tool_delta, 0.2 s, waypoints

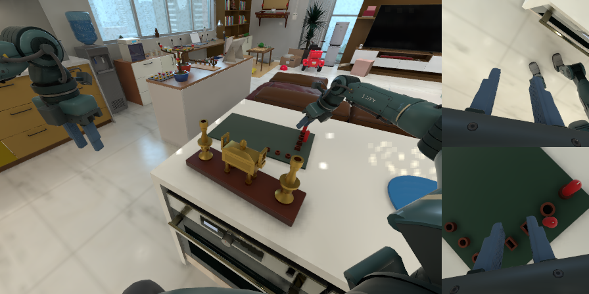R 340 371 625, -22 89 39, 88 1 48, 29. L -324 259 343, 0 100 0, 97 0 -23, 38. Base. Head -22 38. Camera 483, 0 62 79, 100 0 0

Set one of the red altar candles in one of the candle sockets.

R496530507491504516500 L500500500 B500500500
